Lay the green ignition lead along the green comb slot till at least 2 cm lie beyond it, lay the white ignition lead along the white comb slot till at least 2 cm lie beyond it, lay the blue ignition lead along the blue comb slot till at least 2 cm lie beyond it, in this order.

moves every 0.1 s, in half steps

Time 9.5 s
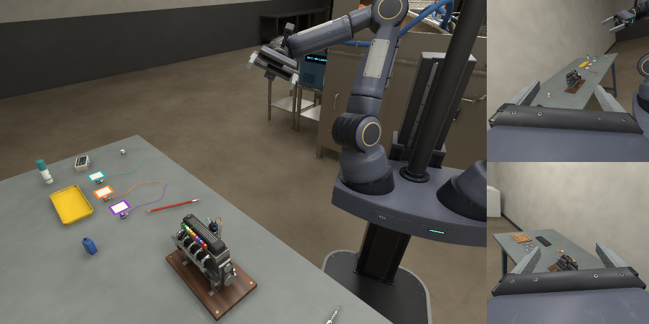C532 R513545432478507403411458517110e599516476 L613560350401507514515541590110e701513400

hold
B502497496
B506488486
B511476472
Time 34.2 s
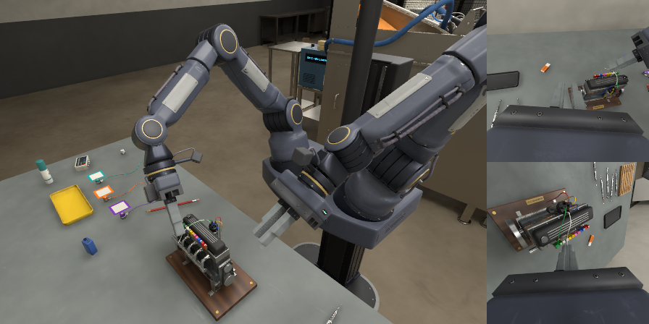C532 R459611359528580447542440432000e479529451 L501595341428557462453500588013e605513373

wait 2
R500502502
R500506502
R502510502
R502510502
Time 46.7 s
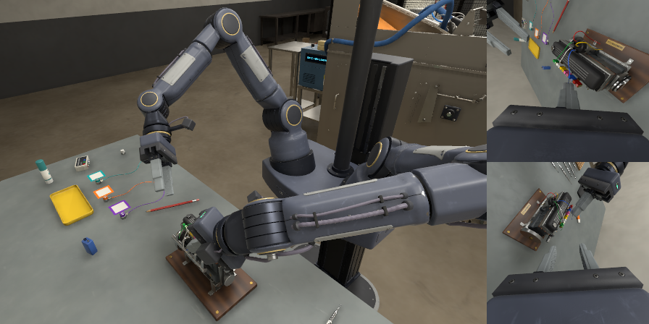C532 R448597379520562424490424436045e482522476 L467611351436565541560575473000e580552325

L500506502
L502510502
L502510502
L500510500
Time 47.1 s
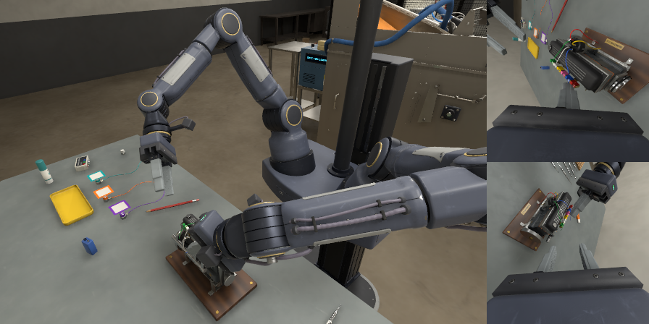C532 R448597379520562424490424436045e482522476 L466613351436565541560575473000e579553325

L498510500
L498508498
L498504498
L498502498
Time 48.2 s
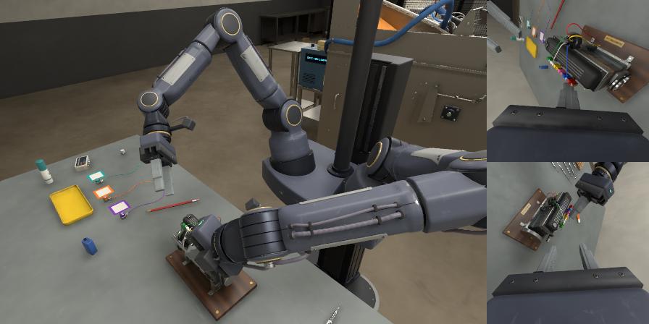C532 R448597379520562424490424436045e482522476 L466615350436566540560575472000e578554324

hold
hold
hold
hold
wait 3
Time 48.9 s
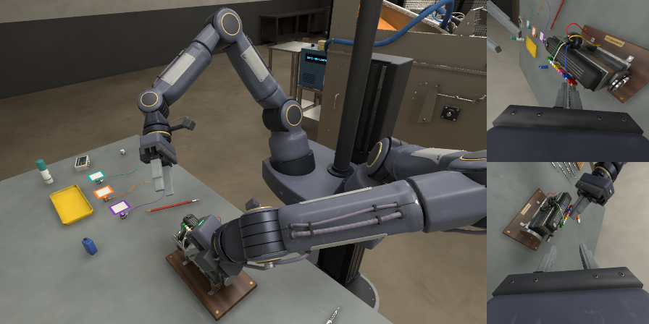C532 R448597379520562424490424436045e482522476 L465615350436566540560575472004e578554324

L504492496502500500540
L510486492502500500540
L515476487500500500540
L519468483500498500540
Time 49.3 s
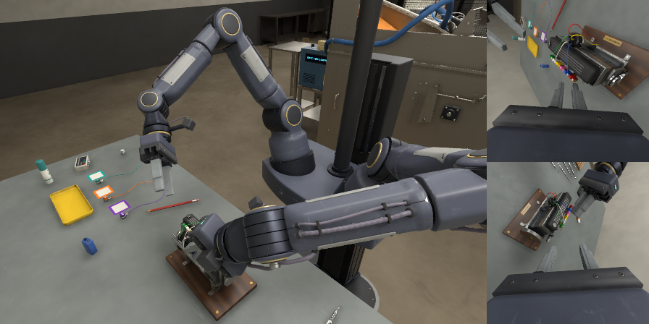C532 R448597379520562424490424436045e482522476 L467611348436566540560575473022e580553325

L525452479504490500530
L535442476508480500500
L549444474512474499500
L557456474512470499500
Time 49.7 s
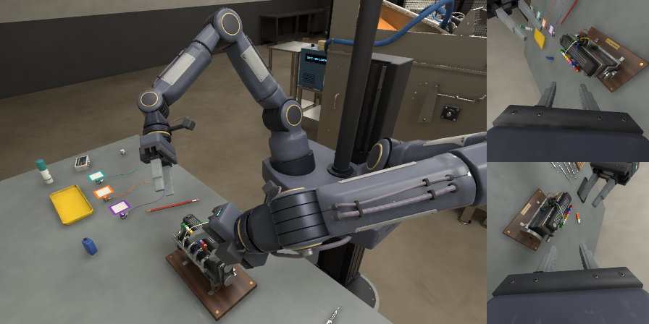C532 R448597379520562424490424436045e482522476 L476600342431564534564576487045e590545328

L555470476512470499500e565468527
L547480482510476498500
L534490489508484500500
L520494495506490500500
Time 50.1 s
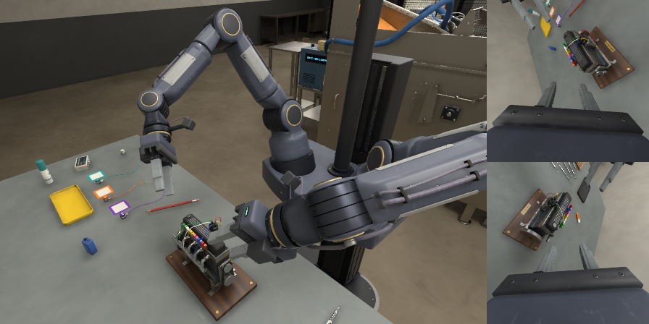C532 R448597379520562424490424436045e482522476 L485597339426562527565576503045e602539334

L510498498
L504498500500498500500
hold
hold
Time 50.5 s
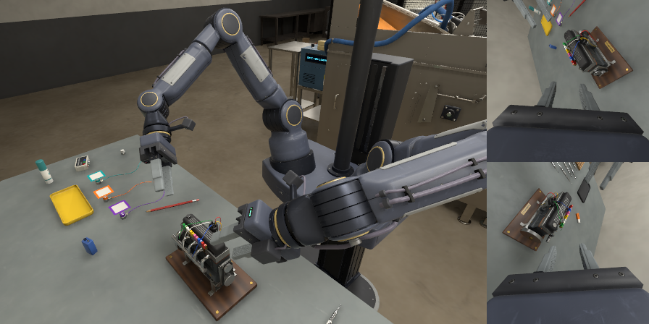C532 R448597379520562424490424436045e482522476 L485597338426562526565576504045e603539335

hold
hold
hold
hold
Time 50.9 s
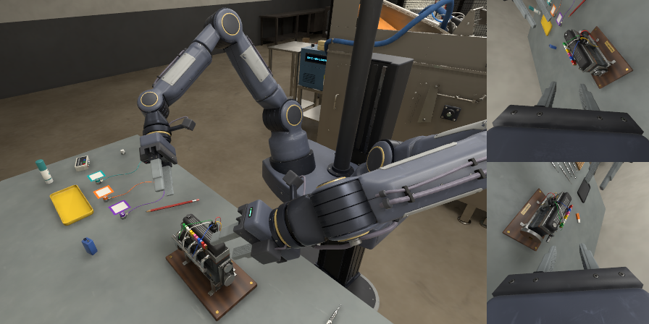C532 R448597379520562424490424436045e482522476 L485597338426562526565576504045e603539335

hold
hold
hold
hold
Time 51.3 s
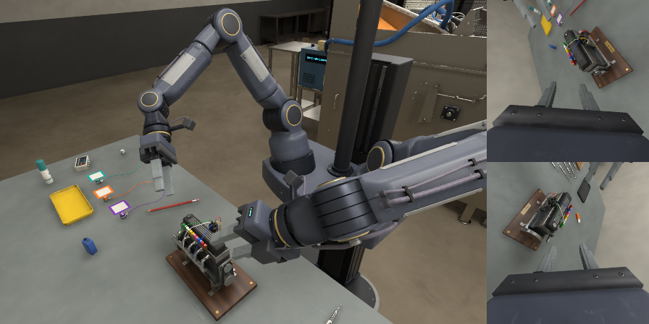C532 R448597379520562424490424436045e482522476 L485597338426562526565576504045e603539335

done
